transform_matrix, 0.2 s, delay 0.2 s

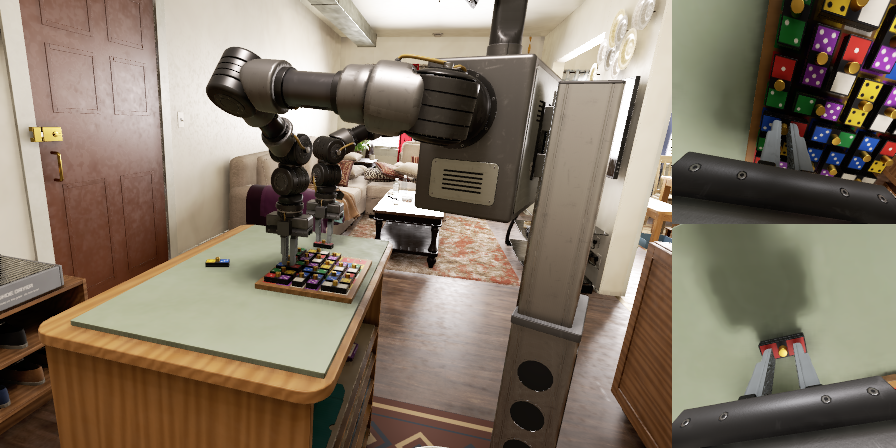R 559 -120 42, 0 0 -100, -96 -28 0, 26. L 478 138 58, 0 0 -100, -94 -35 0, 9. Base. Camera -167 872 413, 55 -80 -25, -82 -58 5
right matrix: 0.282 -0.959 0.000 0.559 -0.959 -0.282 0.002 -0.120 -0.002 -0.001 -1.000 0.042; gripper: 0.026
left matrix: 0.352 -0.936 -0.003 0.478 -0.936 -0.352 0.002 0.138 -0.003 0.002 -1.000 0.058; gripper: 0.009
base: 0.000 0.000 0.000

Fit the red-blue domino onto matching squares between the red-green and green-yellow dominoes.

right matrix: 0.282 -0.959 0.002 0.558 -0.959 -0.282 0.002 -0.120 -0.002 -0.002 -1.000 0.041; gripper: 0.003
left matrix: 0.352 -0.936 -0.001 0.478 -0.936 -0.352 0.001 0.138 -0.001 0.001 -1.000 0.054; gripper: 0.025
